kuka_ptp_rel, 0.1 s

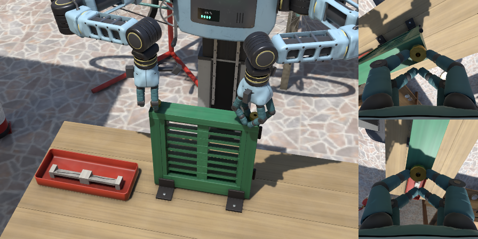R joints 85 45 -75 111 -89 102 -128, 435 -151 1102, 0 0 -100, 97 25 0, 23, tips 18 -20 131, 19 20 131, -19 6 126, -19 -5 127. L joints 97 42 -89 107 -83 94 131, 447 133 1102, 0 0 -100, 42 91 0, 25, tips 19 20 131, 19 -21 131, -19 -8 127, -19 8 128. Torso joints 781. Base. Camera 1379 159 1987, -70 -17 -69, -22 98 -2

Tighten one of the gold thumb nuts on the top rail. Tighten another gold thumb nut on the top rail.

R: PTP_REL {A1 -0.13, A2 0.26, A3 -0.20, A4 0.94, A5 0.04, A6 -0.32, A7 12.69}
R: GRIP(8.7)
L: PTP_REL {A1 -0.17, A2 0.04, A3 -0.14, A4 0.84, A5 -0.13, A6 -0.31, A7 -11.10}
L: GRIP(9.8)
L: SET_thumb({thumb_x 0.0, thumb_y -1.8, thumb_z -0.4})
L: SET_index({index_x 0.0, index_y 2.5, index_z -1.0})
L: SET_middle({middle_x 0.0, middle_y 2.2, middle_z -1.6})
L: SET_ring({ring_x 0.0, ring_y -2.4, ring_z -1.4})
SET_torso({t1 1.9})
